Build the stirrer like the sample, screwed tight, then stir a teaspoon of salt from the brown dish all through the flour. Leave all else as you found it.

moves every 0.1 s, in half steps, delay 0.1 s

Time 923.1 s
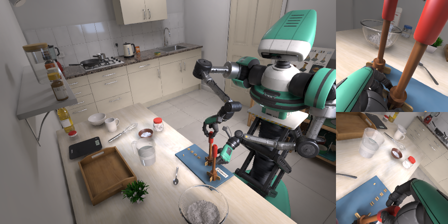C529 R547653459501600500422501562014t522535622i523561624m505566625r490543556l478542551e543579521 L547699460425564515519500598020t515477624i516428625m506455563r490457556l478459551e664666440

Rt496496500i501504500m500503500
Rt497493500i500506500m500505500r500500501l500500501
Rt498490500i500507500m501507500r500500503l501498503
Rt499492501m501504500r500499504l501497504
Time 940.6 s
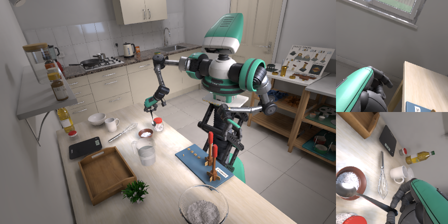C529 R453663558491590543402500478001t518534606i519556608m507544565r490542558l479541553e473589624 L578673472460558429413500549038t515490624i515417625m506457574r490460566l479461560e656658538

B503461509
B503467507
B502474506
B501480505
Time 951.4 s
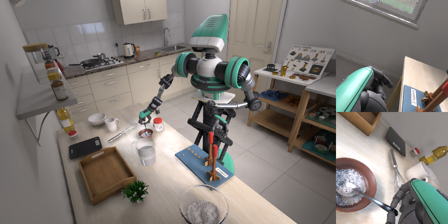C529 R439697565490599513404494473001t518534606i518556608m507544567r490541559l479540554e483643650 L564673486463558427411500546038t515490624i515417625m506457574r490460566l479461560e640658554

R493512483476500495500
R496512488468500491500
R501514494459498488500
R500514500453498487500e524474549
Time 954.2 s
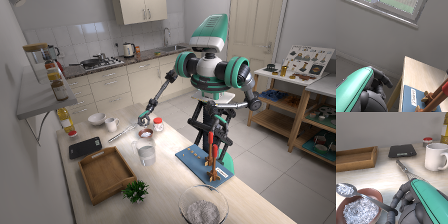C529 R438699561511574434403495478001t518534606i518556608m507544567r490541559l479540554e497637667 L564673486463558427411500546038t515490624i515417625m506457574r490460566l479461560e640658554

R497470510552500516500e461476494
R496472511554502515500e450476487
R494476509554502515500r500500501
R492480506556500516500m500500501
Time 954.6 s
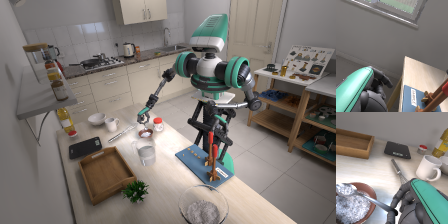C529 R437695564503594465403494476001t518534606i518556608m507544567r490541559l479540554e490633666 L564673486463558427411500546038t515490624i515417625m506457574r490460566l479461560e640658554

R490484503556500516500l500500501
R487490500554502515500m500500502r500500501
R488504497547502513500
R489514496540502510500
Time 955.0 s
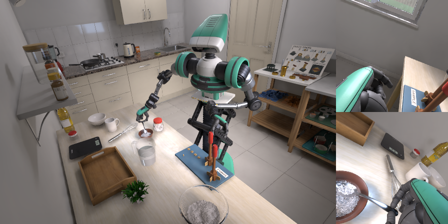C529 R434692566493600501404493474001t518534606i518557608m507544568r490541561l478540555e480634657 L564674486463558427411500546038t515490624i515417625m506457574r490460566l479461560e640658554

R497520492
R507520490506500501500m500500499r500500499l501500499
R516520488493500498500m500500498
R518516487488500497500
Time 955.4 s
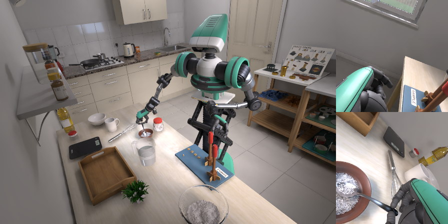C529 R434696564490599514404494473001t518534606i518557608m507544568r490541561l479540555e478640649 L564674486463558427411500546038t515490624i515417625m506457574r490460566l479461560e640658554

R518514487479500495500
R513512488472498493500
R507514492460498490500
R503514498452498486500
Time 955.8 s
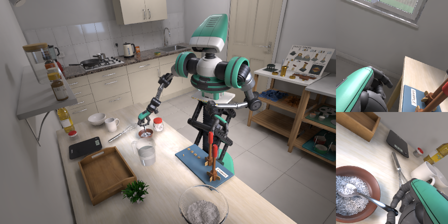C529 R438699561494600499404494474001t518534606i518557608m507544567r490541560l479540554e481641651 L564674486463558427411500546038t515490624i515417625m506457574r490460566l479461560e640658554

R500510507446500485500i501496498r499501499e523462558
R498502511446500485500
R498494514456498488500m500500501r499500500
R497492512468498491500
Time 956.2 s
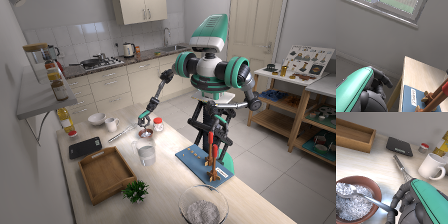C529 R438700562503593464403494476001t518534606i519556608m507544567r490542560l479540554e486634662 L564674486463558427411500546038t515490624i515417625m506457574r490460566l479461560e640658554

R498492507482500496500m499500500
Rm500500499
R500498500497500500500r500500499
hold
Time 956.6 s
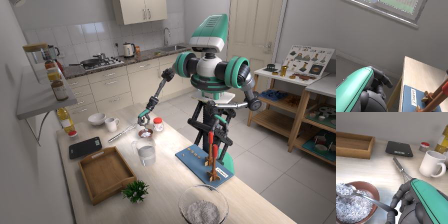C529 R437699563505589454403494477001t518534606i519556608m506544567r490541560l479540554e489632666 L564674486463558427411500546038t515490624i515417625m506457574r490460566l479461560e640658554

hold
hold
hold
hold
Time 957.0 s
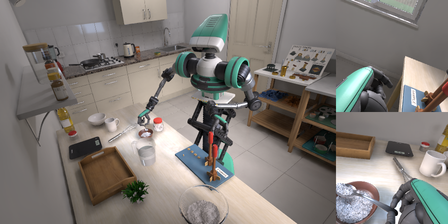C529 R437699563506588454403494477001t518534606i519556608m507544567r490541559l479540554e489632666 L564674486463558427411500546038t515490624i515417625m506457574r490460566l479461560e640658554

R502502499490500497500
R502504496481502494500
R502508496467504489500
R501508494458504487500
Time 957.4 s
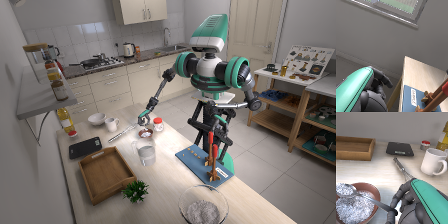C529 R437700562507584446403495478001t518534606i519556608m507544567r490541559l479540554e491633666 L564674486463558427411500546038t515490624i515417625m506457574r490460566l479461560e640658554

R502510496460504487500
R502506496470502490500
R500502497484502495500
hold
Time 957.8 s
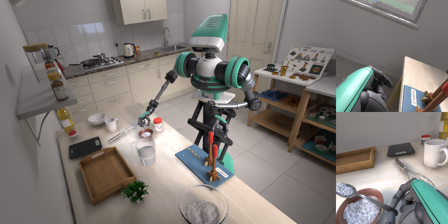C529 R438701560512568427402497481001t518534606i519556608m507544567r490541559l479540554e496637667 L564673486463558427411500546038t515490624i515417625m506457574r490460566l479461560e640658554

hold
hold
hold
R501494502510500503500
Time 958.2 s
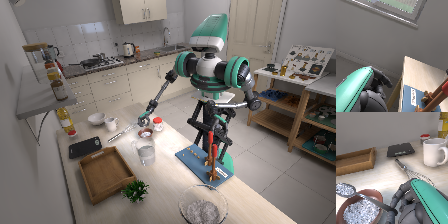C529 R438701560511567427402497482001t518534606i519556608m507544567r490541559l479540554e497637667 L564674486463558427411500546038t515490624i515417625m506457574r490460566l479461560e640658554

R499488506522500506500
R499480508537500510500e469470505
R497474512550500513500e456462501
R497472512556500516500e448462494
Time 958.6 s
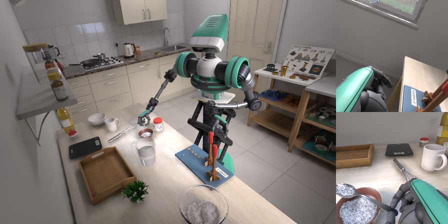C529 R437698562508579440402496481001t518534606i519556608m507544567r490541559l479540554e495635667 L564674486463558427411500546038t515490624i515417625m506457574r490460566l479461560e640658554

R497472512556500516500t501503498e444466484
R497474512556500516500m500500501r500500501
R498476511556502516500l500500501
R500478510556502516500m500500502
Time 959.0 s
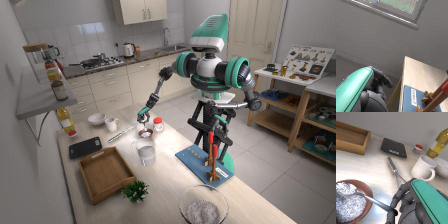C529 R436694566499597475402494479001t518534606i519556608m507544567r490541560l479540554e484628665 L564674486463558427411500546038t515490624i515417625m506457574r490460566l479461560e640658554

R500482507556502516500r500500501
R502490506554502515500r500500501
R504500505550500513500l501500501
R506512501533500508500
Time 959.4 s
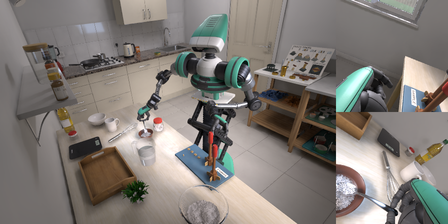C529 R437691568489599512403492477001t518534606i519556608m507544569r490541561l478540555e477633655 L564674486463558427411500546038t515490624i515417625m506457574r490460566l479461560e640658554

R504522495l501500500
R503526490494500499500m500500499r500500499l500500499
R501522484485500496500
R501518482481500494500m500500498r500500498l500501499
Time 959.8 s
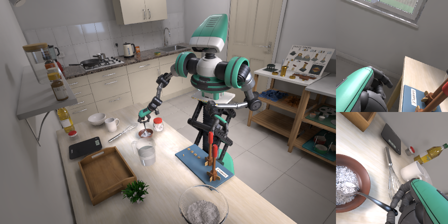C529 R437695567487597519403492476001t518534606i519556608m507544568r490541561l479540555e477639649 L564674486463558427411500546038t515490624i515417625m506457574r490460566l479461560e640658554

R499516478481500494500
R499514478478500494500
R501514482472500493500
R502516489460500490500
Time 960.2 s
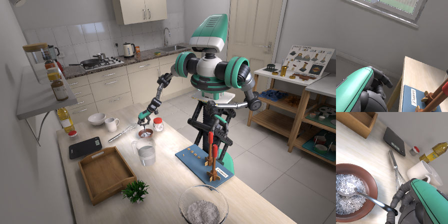C529 R437698562491600505403493477001t518534606i519556608m507544567r490541559l478541554e479640650 L564674486463558427411500546038t515490624i515417625m506457574r490460566l479461560e640658554

R500516497450498487500e512464550
R499512506444498484500e516452558
R500504510446498485500
R500494513455498486500m500500501r500500501
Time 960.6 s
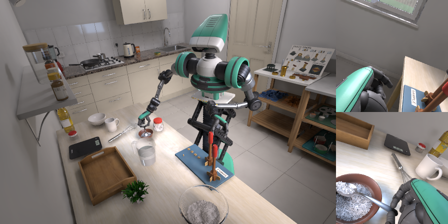C529 R438701561500596472402494479001t518534606i519556608m507544567r490541559l478541554e482634659 L564673486463558427411500546038t515490624i515417625m506457574r490460566l479461560e640658554

R498490511466498491500
R498492507481500494500
Rr500500499
Rt500503499m500500499
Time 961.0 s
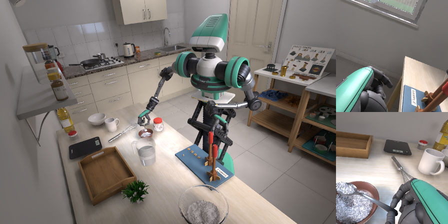C529 R437700563505588453402495480001t518534606i519557608m507544568r490541560l478541554e486629665 L564674486463558427411500546038t515490624i515417625m506457574r490460566l479461560e640658554

hold
hold
hold
hold
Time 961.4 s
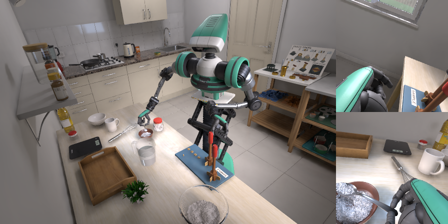C529 R437700563505588453402495480001t518534606i519556608m507544567r490541559l478541554e486629665 L564674486463558427411500546038t515490624i515417625m506457574r490460566l479461560e640658554

hold
hold
R500492500
R502486499
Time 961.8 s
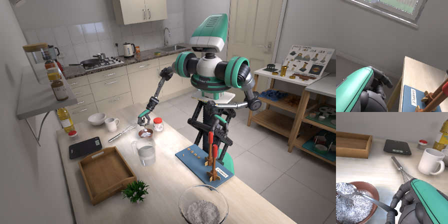C529 R437700563505588453402495480001t518534606i519556608m507544567r490541559l478541554e486629665 L564674486463558427411500546038t515490624i515417625m506457574r490460566l479461560e640658554

R504474495
R505464486500498500500
R509454471501494502500
R514448455501492502500e467484482
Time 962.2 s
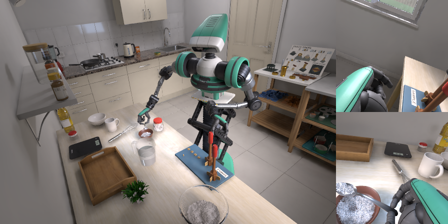C529 R438694561505588453402495480001t518534606i519556608m507544567r490541559l478541554e485627666 L564673486463558427411500546038t515490624i515417625m506457574r490460566l479461560e640658554

R518448437501490502500
R521450425503488500500
R524450418504486502500
R525450417504486502500
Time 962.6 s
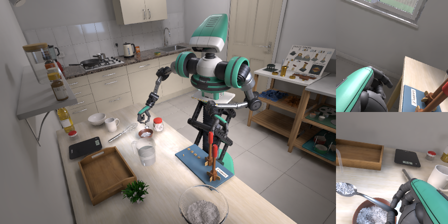C529 R442684548508589455404495472001t518534606i519556608m507544567r490541559l478541554e478627660 L564674486463558427411500546038t515490624i515417625m506457574r490460566l479461560e640658554

R526450414501486502500m500500501
R526450414501486502500r500500501
R525450412502484503500
R525452412504486502500
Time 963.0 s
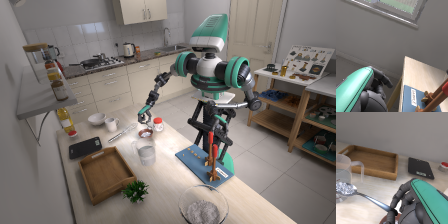C529 R447674530511590458408494462001t518534606i519556608m507544567r490541560l478541554e474636648 L564673486463558427411500546038t515490624i515417625m506457574r490460566l479461560e640658554

R523458411503486500500
R525466409501486502500m500500499r500500499
R524476405501486502500e490518403
R525484402501488502500
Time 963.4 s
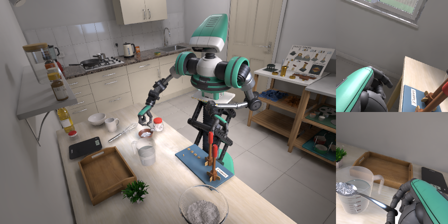C529 R452666512514591461412494452001t518534606i519556608m507544567r490541560l478541554e471643629 L564674486463558427411500546038t515490624i515417625m506457574r490460566l479461560e640658554

R525488402501488502500
R525492402502488503500m500500501
R525492399502486503500r500500501
R525492399500486503500m500500502l501499501
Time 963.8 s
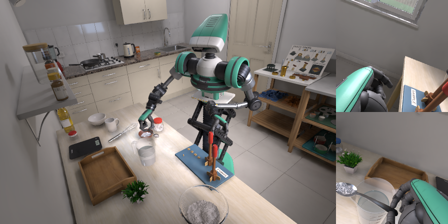C529 R458664492516592465417493444001t518534606i519556608m507544567r490541559l478541554e470645609 L564674486463558427411500546038t515490624i515417625m506457574r490460566l479461560e640658554

R523492401500488503500
R523494403500488503500r500500501
R521494410501490502500
R518496424501490502500m500500501r500500501
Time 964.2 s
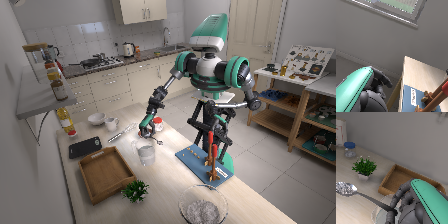C529 R463662472518593468423493436001t518534606i519556608m507544568r490541561l479540555e473643589 L564674486463558427411500546038t515490624i515417625m506457574r490460566l479461560e640658554

R513494443e510476450
R508498464498496501500
R503498483
hold
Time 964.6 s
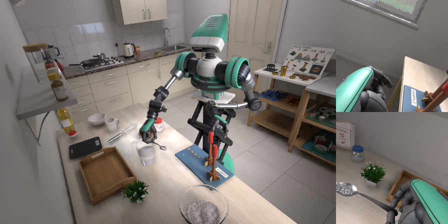C529 R466662461519593469426492433001t518534606i519556608m507544569r490541561l479540555e476638578 L564674486463558427411500546038t515490624i515417625m506457574r490460566l479461560e640658554

Rm500500499r500500499
Rl500501499
Rm500500498r500501498
hold
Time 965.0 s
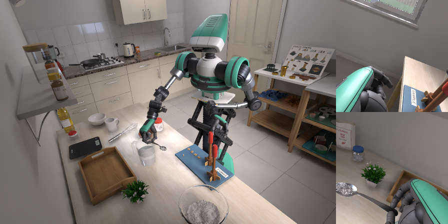C529 R466662461519593469426492433001t518534606i519556608m507544568r490541561l479540555e476638577 L564674486463558427411500546038t515490624i515417625m506457574r490460566l479461560e640658554

B501502500
B503510500
B506521500
B509534500
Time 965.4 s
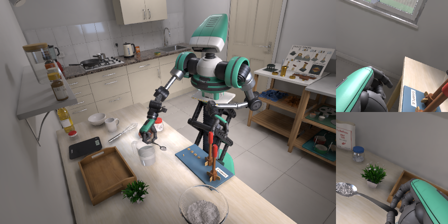C529 R466661460519593468426492433001t518534606i519556608m507544567r490542560l479541554e477638576 L565673485463557427411500546038t515490624i515417625m506457574r490460566l479461560e640658553

B512544501
B515553501
B517560501
B518565500
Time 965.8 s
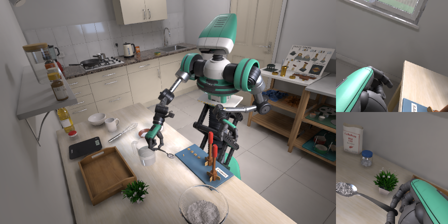C529 R477661443519593468426492433001t518534606i519556608m507544567r490542560l479541554e485638562 L575673468463558427411500546038t515490624i515417625m506457574r490460566l479461560e649658539

B519568501
B520568501
B519567501
B518564501
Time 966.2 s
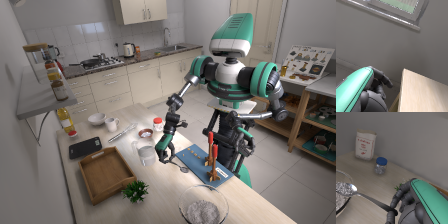C529 R492662418519593469426492433001t518534606i519556608m507544567r490542560l479541554e500638538 L590674444463558427411500545038t515490624i515417625m506457574r490460566l479461560e664658515

B516559501
R501498504500500500500 B515552501
R498498504 B512543500
B509532500
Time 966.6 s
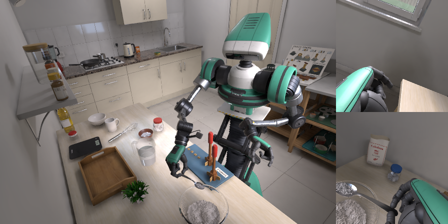C529 R505662398518593469427492433001t518534606i519556608m507544567r490542560l479541554e513638516 L603674423463558427411500545038t515490624i515417625m506457574r490460566l479461560e677658494

B506520500
B503509500
hold
hold
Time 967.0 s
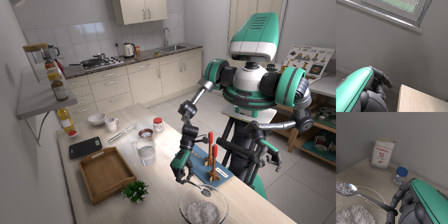C529 R509662391518593469427492433001t518534606i519556608m507544567r490542560l479541554e518638508 L607674417463558427411500545038t515490624i515417625m506457574r490460566l479461560e682658486

hold
hold
hold
R500510500
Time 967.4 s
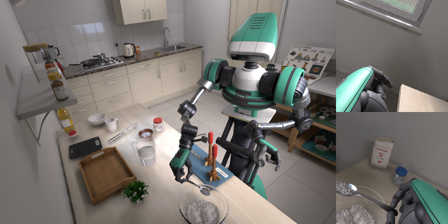C529 R508662392519593469427492433001t518534606i519556608m507544567r490542560l479541554e518638508 L607674417463558427411500545038t515490624i515417625m506457574r490460566l479461560e682658486

R501520502
R501540502
R503552500
R503558500504500505500
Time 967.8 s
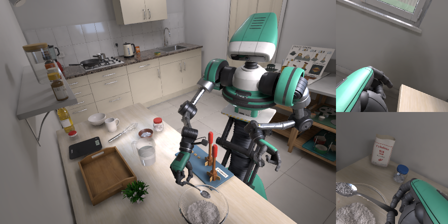C529 R509667392519593469426492433001t518534606i519556608m507544567r490542560l479541554e519639509 L607673417463558427411500545038t515490624i515417625m506457574r490460566l479461560e682658486

R506552501505500511500
R508534497511500522500
R508516494516500533500
R510502490522498541500l500500499
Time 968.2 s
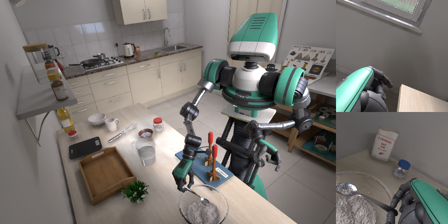C529 R509676392509596474428489432001t518534606i519556608m507544567r490542560l479541554e522642508 L607674417463558427411500545038t515490624i515417625m506457574r490460566l479461560e682658486

R513498491525498544500
R510494490524496547500
R510492490523494545500e515472459
R510488490523492545500
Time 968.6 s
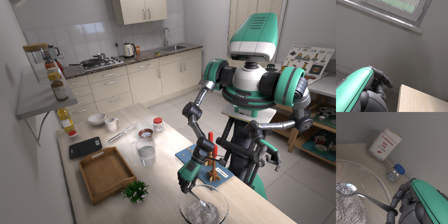C529 R510676390479597490434478428001t518534606i519556608m507544567r490542559l478541554e525638501 L607674417463558427411500545038t515490624i515417625m506457574r490460566l479461560e682658486

R509484491525492544500
R505480496525490544500
R503476500526488543500
R501472502526486543500
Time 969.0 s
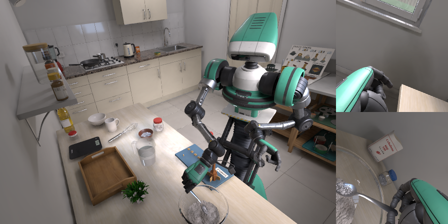C529 R511672390451587503447473420001t518534606i519556608m507544567r490542559l478541554e528633493 L607674417463558427411500545038t515490624i515417625m506457574r490460566l479461560e682658486

R501470502526486543500
R498472501527486540500
R497476502524488537500e498476487
R498482501518490529500e492474489
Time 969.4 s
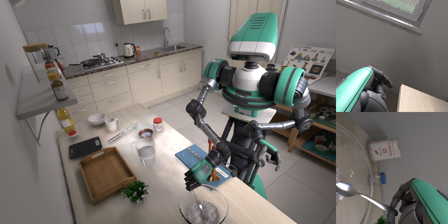C529 R509666390427568511463475410001t518534606i519556608m507544567r490542559l478541554e530630490 L607674417463558427411500545038t515490624i515417625m506457574r490460566l479461560e682658486

R500486503513494521500e492478493
hold
hold
R500500500
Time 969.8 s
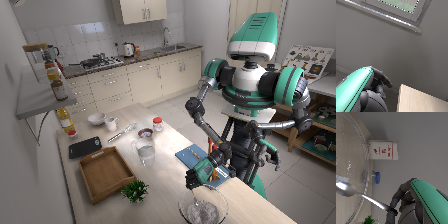C529 R509663391419557513469478407001t518534606i519556608m507544567r490542559l478541554e529626488 L607673417463558427411500545038t515490624i515417625m506457574r490460566l479461560e682658486

hold
hold
hold
hold
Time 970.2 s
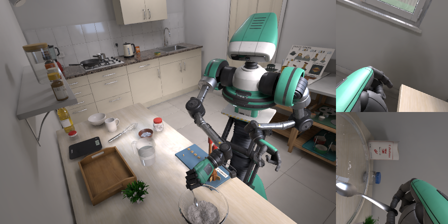C529 R509663391419558513469478407001t518534606i519556608m507544567r490542559l478541554e529626488 L607674417463558427411500545038t515490624i515417625m506457574r490460566l479461560e682658486

R500500500496500491500
R498504501490504480500
R495508504479508461500
R494512505471512447500
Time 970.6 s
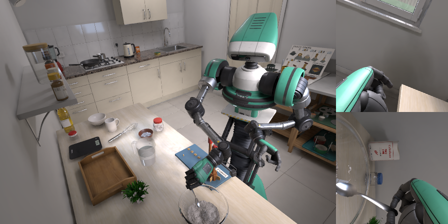C529 R509664391425565512466477409001t518534606i519556608m507544567r490542559l478541554e528626489 L607674417463558427411500545038t515490624i515417625m506457574r490460566l479461560e682658486

R492514506466514436500
R492516506464514430500e469522542
R491518509462516428500e468526548
R490520510462516428500
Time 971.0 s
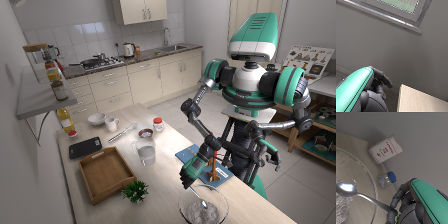C529 R509668391462593498447477419001t518534606i519556608m507544567r490542559l478541554e523630496 L607673417463558427411500545038t515490624i515417625m506457574r490460566l479461560e682658486

R491522511464516430500
R489522515464516434500
R486522535469522448500
R481522556477530462500
